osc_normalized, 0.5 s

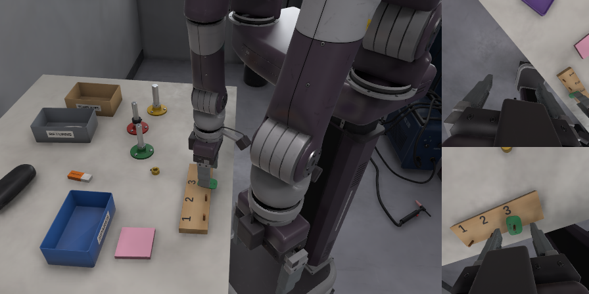R 292 -37 854, -1 0 -100, -75 -66 1, 62. L 406 291 996, 0 0 -100, 0 -100 0, 94. Base. Camera 642 490 1465, -46 -62 -64, -82 56 4

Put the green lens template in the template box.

[0.009, 0.010, -0.117, 0.000, 0.000, 0.000, -0.32, 0.000, 0.000, 0.000, 0.000, 0.000, 0.000, -1.00, 0.000, 0.000, 0.000]
